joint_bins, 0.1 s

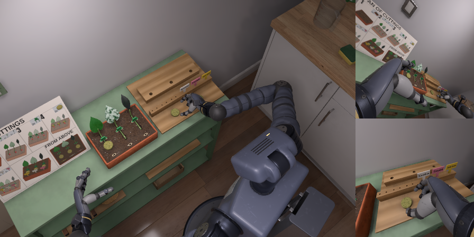R joints 45 59 -63 130 14 -79 133, 534 -218 70, 51 42 -75, 64 -77 0, 36, tips 15 11 124, 15 82 126, 6 43 74, -10 40 66, -21 39 59. L joints 27 26 29 102 87 -93 44, 516 303 254, 1 -98 -19, -100 -2 6, 96, tips 15 12 123, 21 -106 124, 4 -106 125, -13 -107 122, -28 -104 102. Torso joints 616. Base. Camera 56 451 1480, 29 -38 -88, -78 -63 2

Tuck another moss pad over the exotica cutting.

126 125 127 124 124 130 128 96 128 128 128 128 128 128 128 128 128 128 128 128 128 128 128 128 128 128 128 128 128 128 255 128 128 128 128 128 128 128 128 128 128 128 128 128 128 128 128 128 128 128
